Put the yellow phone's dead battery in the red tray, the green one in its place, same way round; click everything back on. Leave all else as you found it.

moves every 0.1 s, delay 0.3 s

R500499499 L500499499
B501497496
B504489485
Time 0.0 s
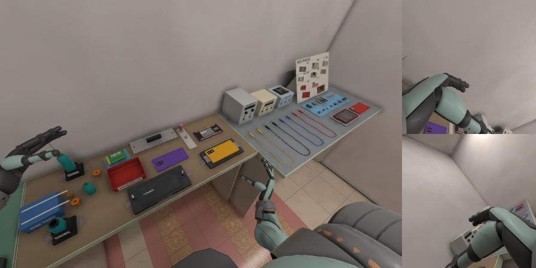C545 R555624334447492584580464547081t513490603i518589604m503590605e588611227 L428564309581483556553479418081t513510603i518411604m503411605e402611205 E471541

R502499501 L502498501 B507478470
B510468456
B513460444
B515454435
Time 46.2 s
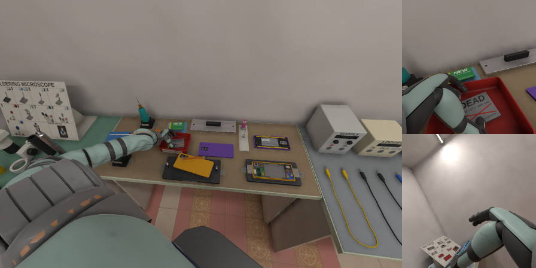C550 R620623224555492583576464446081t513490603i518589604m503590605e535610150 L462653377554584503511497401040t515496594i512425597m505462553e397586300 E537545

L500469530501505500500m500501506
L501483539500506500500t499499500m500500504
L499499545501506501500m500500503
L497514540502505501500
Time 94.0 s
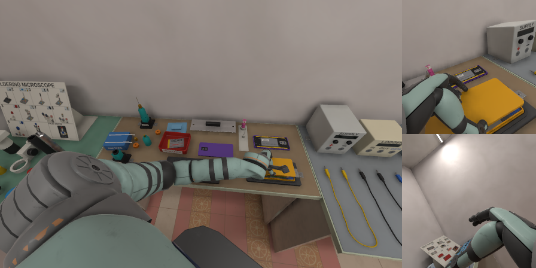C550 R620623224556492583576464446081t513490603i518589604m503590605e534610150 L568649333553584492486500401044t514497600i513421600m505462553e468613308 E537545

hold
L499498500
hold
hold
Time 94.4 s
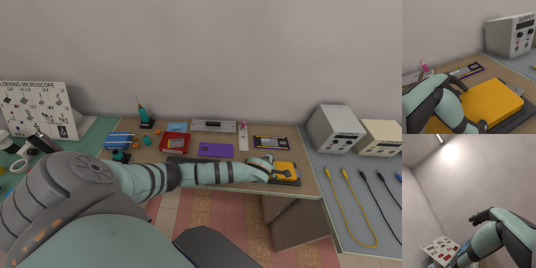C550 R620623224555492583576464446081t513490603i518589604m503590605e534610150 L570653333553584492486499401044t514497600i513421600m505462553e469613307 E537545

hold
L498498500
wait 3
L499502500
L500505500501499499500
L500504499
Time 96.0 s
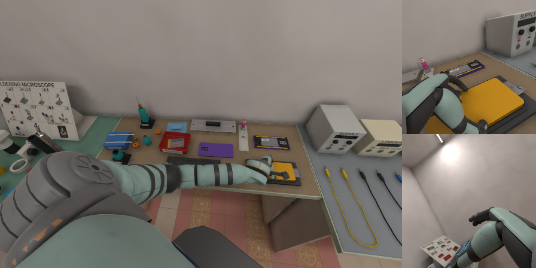C550 R620623224555492583576464446081t513490603i518589604m503590605e534610150 L570656334554584493487500401044t514497600i513421600m505462553e469614307 E537545

L499505500
L500506500
L500508500
L500509500
L501510500
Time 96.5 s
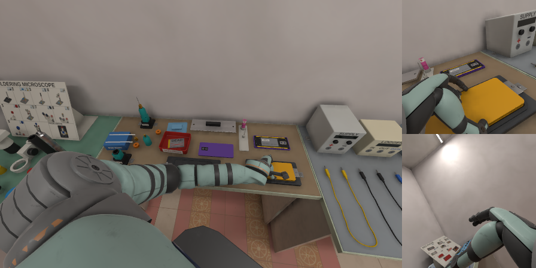C550 R620623224555492583576464446081t513490603i518589604m503590605e535610150 L570656334554584493487500401043t515497600i514420600m505462553e469614307 E537545

L501511500
L501507500
L501503501
L501500501
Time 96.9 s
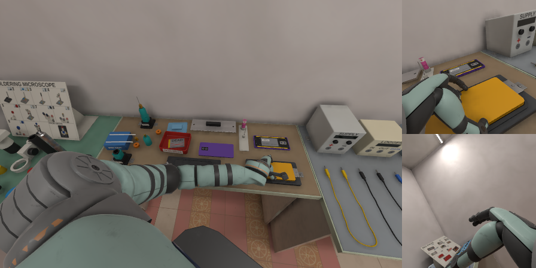C549 R620623224555492583576464446081t513490603i518589604m503590605e535610151 L570657334555583493487501401043t516497599i514420599m505462553e470614307 E537545

L501497500
L501496500
hold
Lt501488499
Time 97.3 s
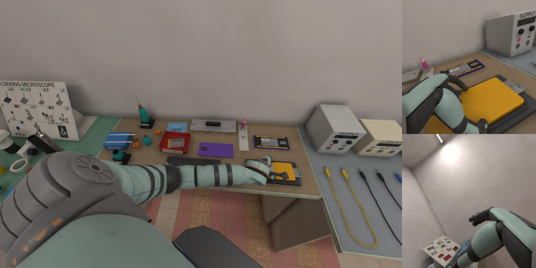C550 R620623224555492583576464446081t513490603i518589604m503590605e534610150 L570656333554584493487500401043t514497600i513420599m505462553e469614306 E537545

L499497500
hold
L499497500
Lt501491499i501512500
Lt500497500i500504500
L499496500t500500501i500499501
Lt500501502i500498502e500498504
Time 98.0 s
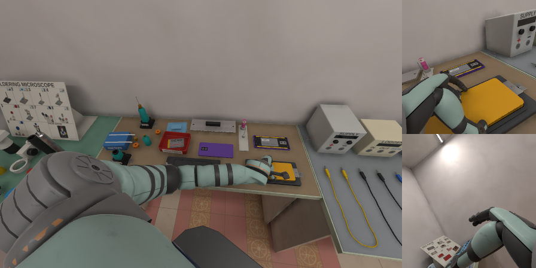C550 R620623224555492583576464446081t513490603i518589604m503590605e534610150 L570656333554584493487500401043t513497600i512421599m505462553e469614306 E537545

Lt501502503i500496503
Lt500503502i500499503m500501503
Lm500500505
L499497499m500501505
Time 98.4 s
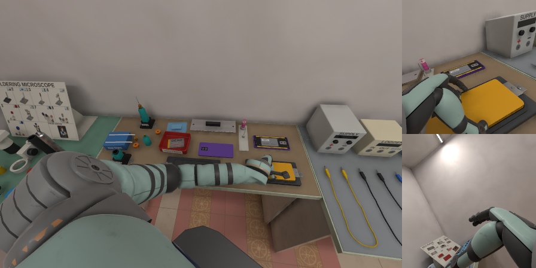C550 R620623224555492583576464446081t513490603i518589604m503590605e534610150 L570655334554584493487500401046t513499602i512418601m505462553e469613307 E537545

L499494499
L499490499m500501502
L499486500i501501500m500500503
L498479499m500500503
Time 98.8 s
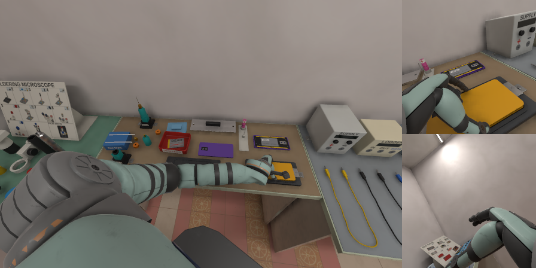C550 R620623224555492583576464446081t513490603i518589604m503590605e534610150 L570654333554584493487500401047t513500603i512419603m505463558e469613307 E537545

L495472498
L485467494502499500500t500501500e488502499
L473465489503498500500m500500501e479506495
L463470484504497500500e472509488
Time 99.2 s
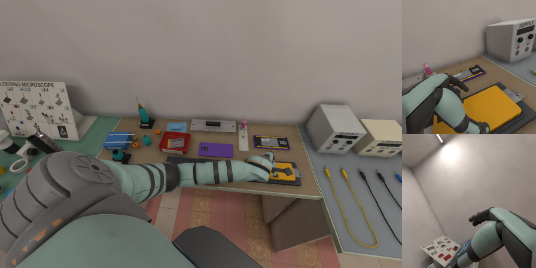C550 R620623224555492583576464446081t513490603i518589604m503590605e534610150 L569646333554584493487500401046t513501603i513420603m505464561e468613307 E537545

L457476482505496500500e468511484
L458480482505496500500e468509483
L463483484505497500500e472507484
L472487488504497500500e479504486
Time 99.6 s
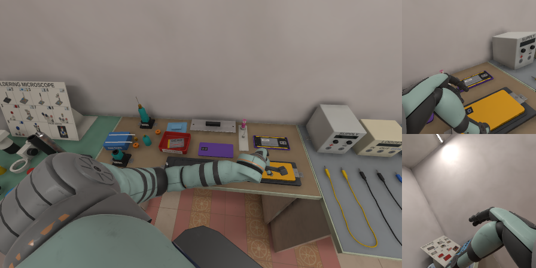C550 R620623224555492583576464446081t513490603i518589604m503590605e534610150 L554633327554584500491506401047t513501603i513420603m505464562e456617303 E537545

L480491492503498500500e485503490
L489495495e492501495
hold
L500499500
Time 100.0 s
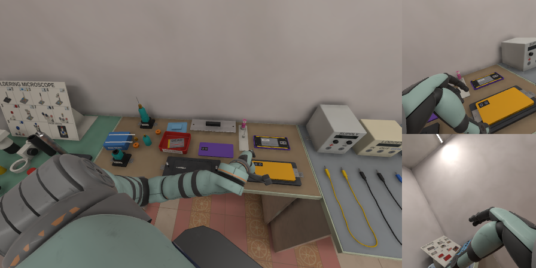C550 R620623224555492583576464446081t513490603i518589604m503590605e535610150 L542627322554584508495512401047t513501603i513420603m505464562e446619298 E537545

hold
hold
hold
hold
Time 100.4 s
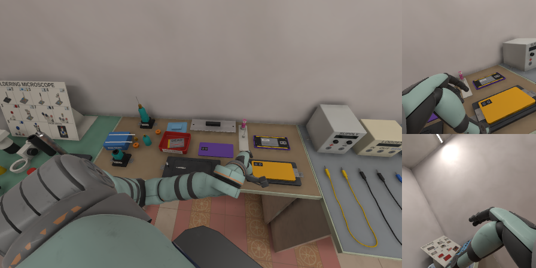C550 R620623224555492583576464446081t513490603i518589604m503590605e534610150 L541627322554584508495512401047t513501603i513420603m505464562e445619297 E537545

hold
hold
hold
hold
